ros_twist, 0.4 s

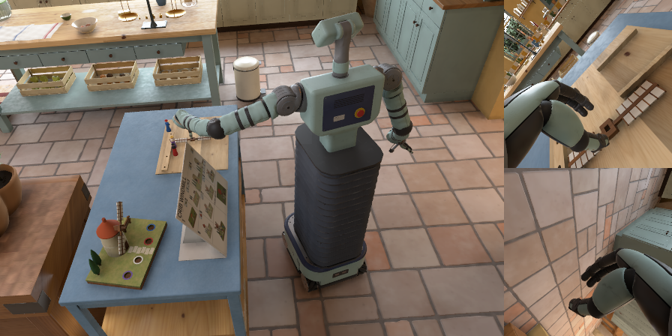R 142 -597 596, -50 -61 -61, 86 -35 -36, 30, tips 13 18 105, 17 61 105, 4 60 106. L 412 617 895, 5 -1 -100, -97 23 -5, 40, tips 13 -13 105, 18 -66 106, 3 -66 105. Base. Camera -1240 732 2134, 71 -18 -68, -31 -95 -6

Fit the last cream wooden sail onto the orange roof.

right_twist: {linear: {x: 0.000, y: 0.000, z: 0.000}, angular: {x: 0.00, y: 0.00, z: 0.00}}
right_gripper: {position: 0.030}
right_thumb: {thumb_x: 0.000, thumb_y: 0.000, thumb_z: 0.000}
right_index: {index_x: 0.000, index_y: 0.000, index_z: 0.000}
right_middle: {middle_x: 0.000, middle_y: 0.000, middle_z: 0.000}
left_twist: {linear: {x: 0.002, y: -0.003, z: -0.002}, angular: {x: 0.00, y: 0.00, z: 0.00}}
left_gripper: {position: 0.040}
left_thumb: {thumb_x: 0.000, thumb_y: 0.000, thumb_z: 0.000}
left_index: {index_x: 0.000, index_y: 0.000, index_z: 0.000}
left_middle: {middle_x: 0.000, middle_y: 0.000, middle_z: 0.000}
cmd_vel: {linear: {x: 0.000, y: 0.000}, angular: {z: 0.000}}
